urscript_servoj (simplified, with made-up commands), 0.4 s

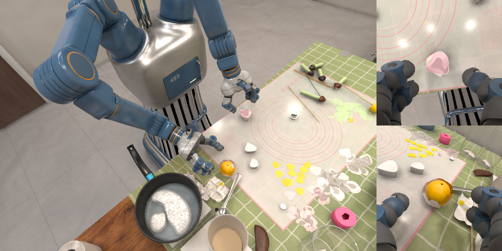R joints 33 70 6 117 142 67 -135, 516 -164 54, 89 32 -32, 41 -88 25, 72, tips 0 -48 116, 15 47 117, -15 47 117. L joints -47 64 -36 121 163 9 -56, 445 52 82, 36 4 -93, -18 -98 -11, 54, tips 0 39 116, 15 -38 117, -15 -38 117. Torso joints 205. Camera 781 -370 681, -53 29 -80, 64 75 -15
right: servoj([0.5682, 1.2180, 0.1068, 2.0398, 2.4730, 1.1664, -2.3627])
right: rq_move(95)
right: set_thumb([0.000, -0.048, 0.116])
right: set_index([0.015, 0.047, 0.117])
right: set_middle([-0.015, 0.047, 0.117])
left: servoj([-0.8264, 1.1202, -0.6322, 2.1200, 2.8463, 0.1486, -0.9855])
left: rq_move(134)
left: set_thumb([0.000, 0.039, 0.116])
left: set_index([0.015, -0.038, 0.117])
left: set_middle([-0.015, -0.038, 0.117])
set_torso([0.205])

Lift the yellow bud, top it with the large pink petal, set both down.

right: servoj([0.5389, 1.2627, 0.1195, 1.9521, 2.4953, 1.1280, -2.3449])
right: rq_move(94)
right: set_index([0.015, 0.047, 0.118])
right: set_middle([-0.015, 0.047, 0.118])
left: servoj([-0.8039, 1.1861, -0.6386, 2.0790, 2.7641, 0.1807, -0.8911])
left: rq_move(133)
set_torso([0.204])
